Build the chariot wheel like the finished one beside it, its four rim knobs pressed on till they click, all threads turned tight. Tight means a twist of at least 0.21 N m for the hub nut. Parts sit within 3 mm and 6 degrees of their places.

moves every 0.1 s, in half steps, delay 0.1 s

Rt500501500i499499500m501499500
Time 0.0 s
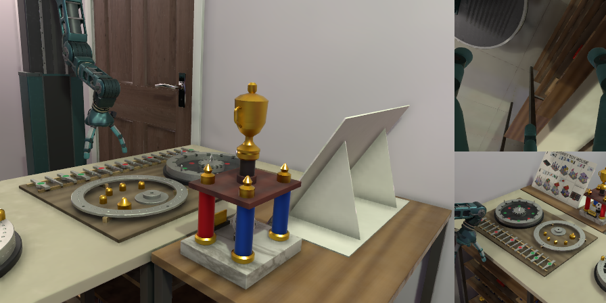C514 R388583572500600500571500430148t500416653i573542653m427542653e359498604

Rt500509501i490494501m510494501
Rt500528506i473485506m527485506
Rt500547506i468482505m532482505
Rt500547501i469482501m531482501
Rt500532497i469482496m531482496
Rt500518494i476486495m524486495
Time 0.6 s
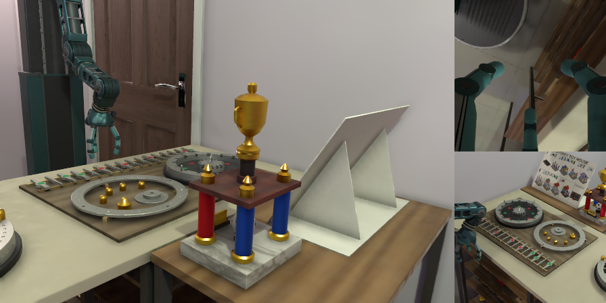C514 R388583572500600500571500430072t500461659i541524658m459524658e359498604

Rt500509495
Rt500505497
hold
hold
R507494486498490490500
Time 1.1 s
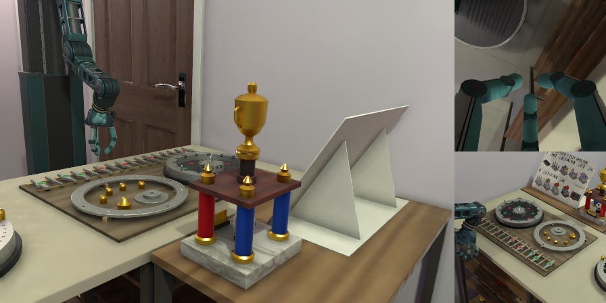C514 R388583572500600500571500430023t500480652i517510653m483510653e359498604

R513488469496478480500
R515480452494462472500
R513472439489450468500
R506460431485440468500
R493450429482432473500
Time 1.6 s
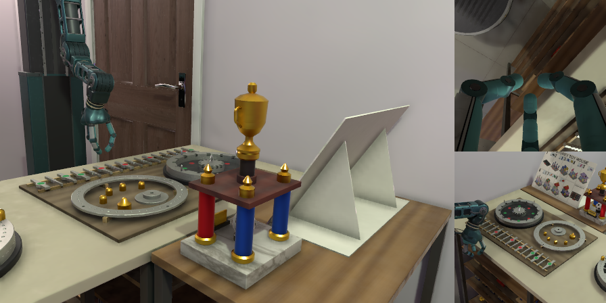C514 R392579563519598498585483450023t500480652i517510653m483510653e356499604

R473444433479426483500
R458442436479422492500
R438440444479422503500
R422440450479426514500
R410440457481432524500
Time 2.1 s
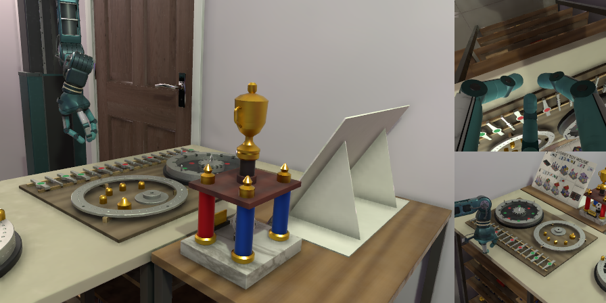C514 R384564546533595500593468515023t500480652i517510653m483510653e351500607

R406442464484440528500
R412448474487450529500
R422456481492460529500
R437464488495472527500
R453472492496480521500
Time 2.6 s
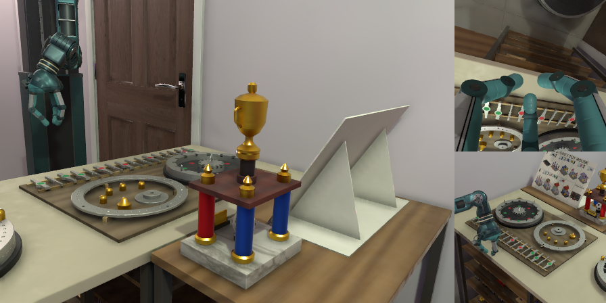C514 R360550537510600500578493562023t500480652i517510653m483510653e348500610

R473484495
R490496497498496504500
hold
hold
R502500501
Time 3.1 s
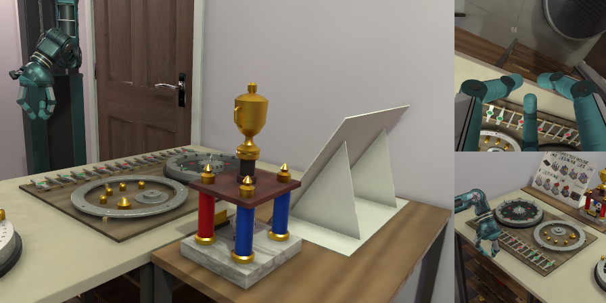C514 R353546536501600498572501570023t500480652i517510653m483510653e347500611

hold
hold
R502500501
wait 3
B504500502
B514500506
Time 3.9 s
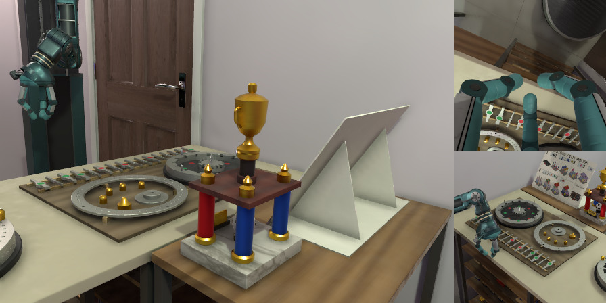C514 R354546536501600498572501569023t500480652i517510653m483510653e347500611

B528500513
B543501519
B554501525
B560501527
B562502527
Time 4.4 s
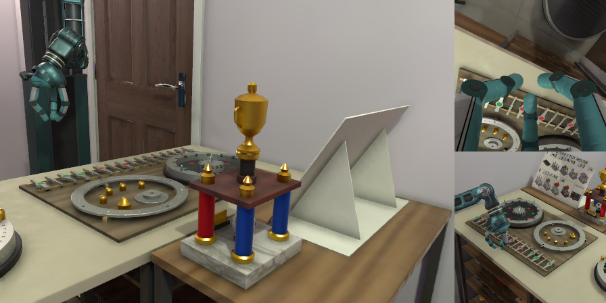C514 R366546528501600498569501572023t500480652i517510653m483510653e360500601

B559502527
B552501523
B540501516
B526500511
B511500505
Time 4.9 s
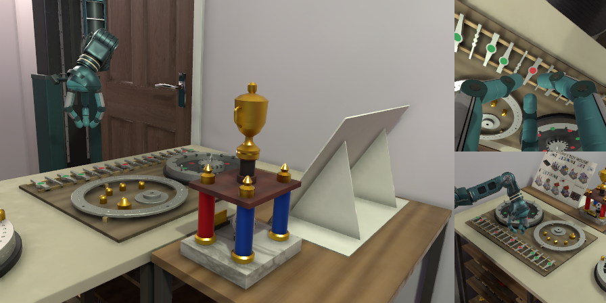C514 R401546511500600498562501579023t500480652i517510653m483510653e384500585

hold
hold
hold
hold
hold
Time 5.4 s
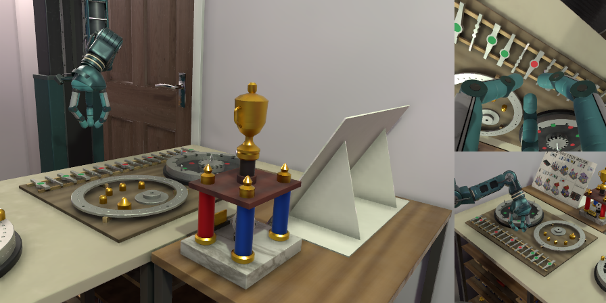C514 R403546510501600498561501579023t500480652i517510653m483510653e386500583

R504484497500502500500t500499500i501500499m499500499
R499468497499510497500
R498470495499532493500
R499484488499556488500
R504494484498576486500
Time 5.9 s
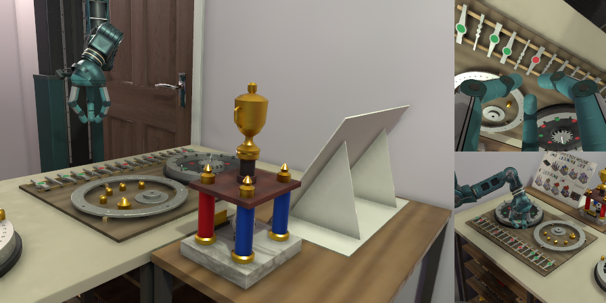C514 R404542509503600497569500573024t500480652i517510652m483510652e387500581

R506500479496586485500
R505512476495590488500
R505530476494586495500
R504556479503568504500
R505576482513546509500
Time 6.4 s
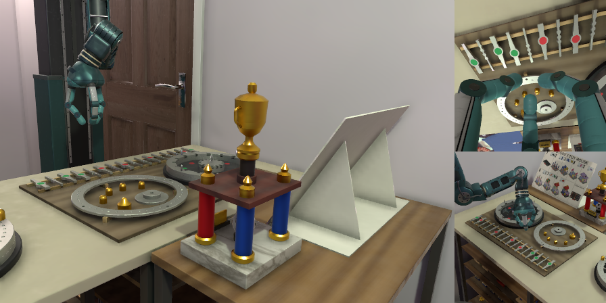C514 R405544503509599488599492508024t500479652i518510652m482510652e391498571

R504578488518524509500
R502568492516508508500
R502552496512500504500
R500536500
R499520502502500501500
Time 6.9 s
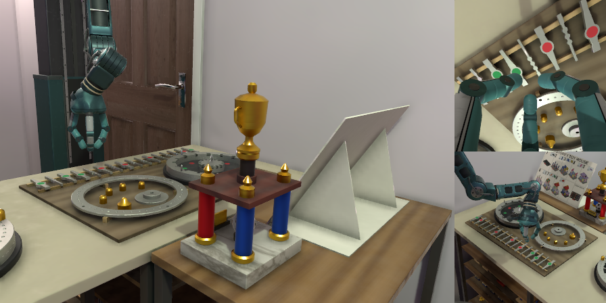C514 R406562501500600499599500486024t500479652i518510652m482510652e397494559

hold
hold
hold
hold
R499500502
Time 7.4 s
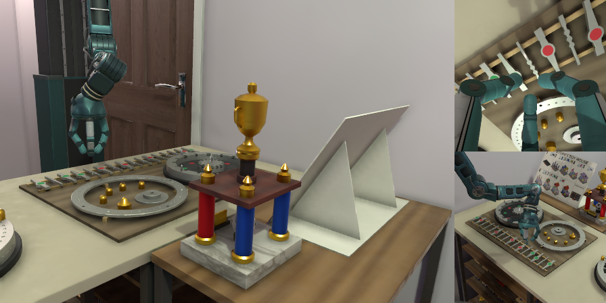C514 R406564501500600500599500486024t500479652i518510652m482510652e397493558

R497500501
hold
hold
hold
R500504500
R500518500e499518502
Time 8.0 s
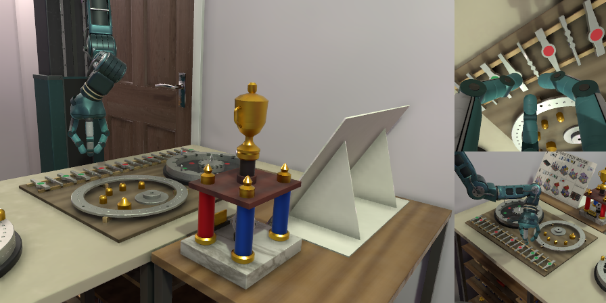C514 R405564501500600500599500486024t500479652i518510652m482510652e397493558

R500534500e499536502
R500546500e499546502
R500546500e499546502
R500540500e499544502
R500524500e499530502
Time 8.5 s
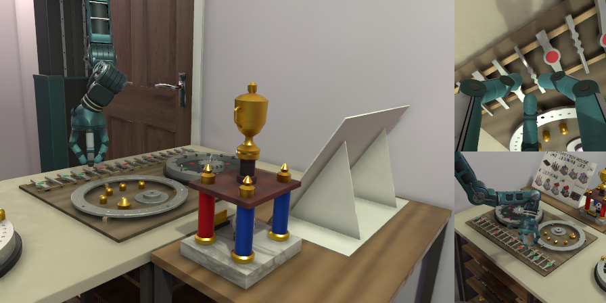C514 R405573501500600500599500486024t500479652i518510652m482510652e397502558

hold
hold
hold
hold
R499504502
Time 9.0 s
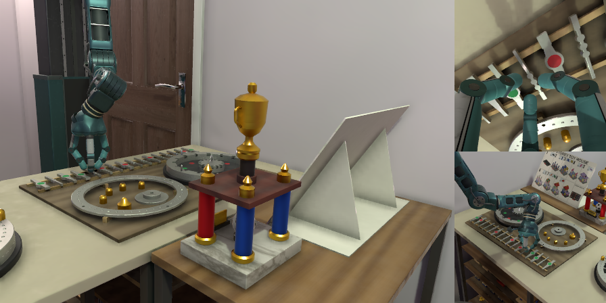C514 R405576501500600500599500486024t500479652i518510652m482510652e397505558

R498508504
R498514504
R499516502
R500516500
R500512500
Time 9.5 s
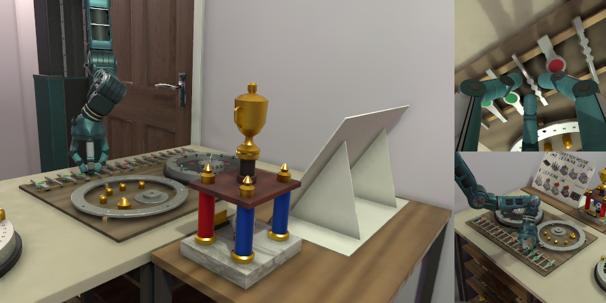C514 R405579501500600500599500486024t500479652i518510652m482510652e397505558

hold
R500502500i500500501
hold
hold
hold
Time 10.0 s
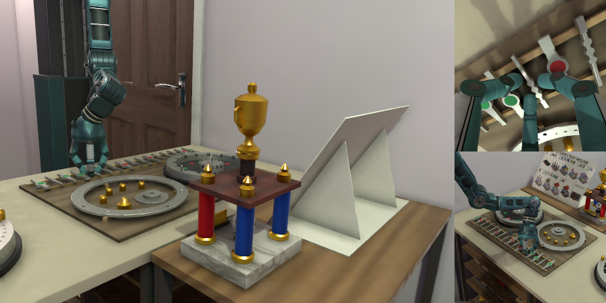C514 R405580501500600500599500486024t500479652i517510652m482510652e397505557

Rt500504500i497498500m503498500
Rt500505500i496498500
Rt500505500i495497500m503498500
Rt500505500i495497500m503498500
Rt500505500i495497500m504498500
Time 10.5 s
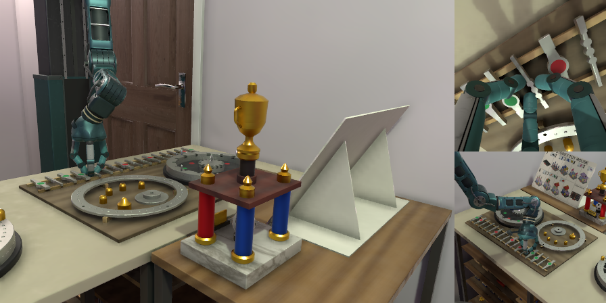C514 R405580501500600500599500486016t500485652i513508653m485509652e397505557

Rt500505500i499500499
Rt500499500i500500499m504498500
Rt500499499m504498500
Rm504498500
Rt500504499i496498498m502499498
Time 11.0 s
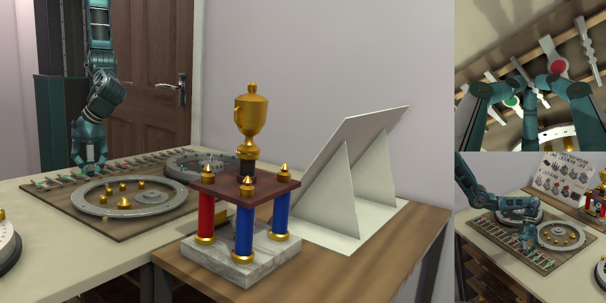C514 R405580501500600500599500486012t500486653i513508653m489506653e397505557

R500492500m502499498
R504474502500498500500
R514456507500492500500
R538444517500478500500
R564446528500462500500i496498498
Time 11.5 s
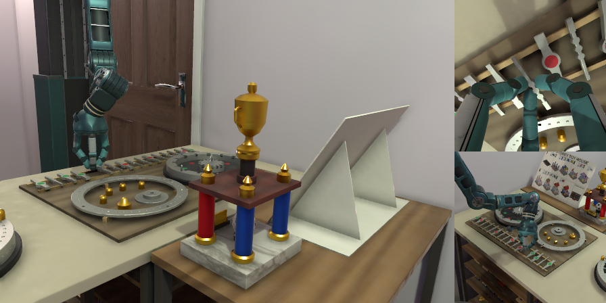C514 R407574502500600500599500490010t500488652i513508653m490506652e397506559

R589460540500446500500
R606478547500438500500
R613492548500434500500
R613498548501434498500
R613500548501434498500
